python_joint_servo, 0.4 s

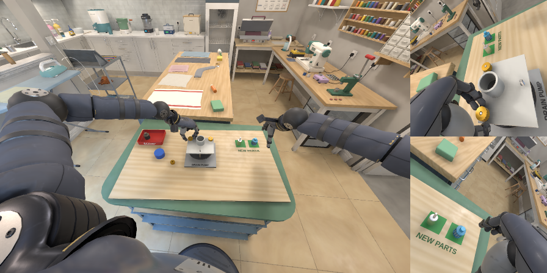R joints 91 24 -104 79 -117 50 -126, 671 -72 168, 0 0 -100, 97 24 0, 96, tips 15 -12 123, 21 106 124, 4 106 125, -13 107 122, -28 104 102. L joints 100 63 -122 99 98 -30 -10, 551 288 135, 0 0 -100, -76 64 0, 28, tips 15 -25 124, 24 -68 125, 7 -68 125, -10 -40 66, -21 -39 60. Torso joints 795. Base. Head 22 46. Camera 125 31 648, 65 26 -72, 38 -93 0
right.servo_j([1.585, 0.424, -1.823, 1.374, -2.036, 0.881, -2.203])
right.gripper.move(0.096)
right.move_thumb(0.015, -0.012, 0.123)
right.move_index(0.021, 0.106, 0.124)
right.move_middle(0.004, 0.106, 0.125)
right.move_ring(-0.013, 0.107, 0.122)
right.move_little(-0.028, 0.104, 0.102)
left.servo_j([1.748, 1.097, -2.136, 1.726, 1.709, -0.515, -0.182])
left.gripper.move(0.028)
left.move_thumb(0.015, -0.025, 0.124)
left.move_index(0.024, -0.068, 0.125)
left.move_middle(0.007, -0.068, 0.125)
left.move_ring(-0.010, -0.040, 0.066)
left.move_little(-0.021, -0.039, 0.060)
torso.move(0.795)
base.move(0.000, 0.000, 0.000)
head.move(0.385, 0.799)

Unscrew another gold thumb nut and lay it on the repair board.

left.servo_j([1.756, 1.096, -2.150, 1.739, 1.661, -0.505, -0.114])
left.gripper.move(0.018)
left.move_thumb(0.015, -0.031, 0.124)
left.move_index(0.024, -0.063, 0.125)
left.move_middle(0.007, -0.063, 0.125)
left.move_ring(-0.010, -0.041, 0.066)
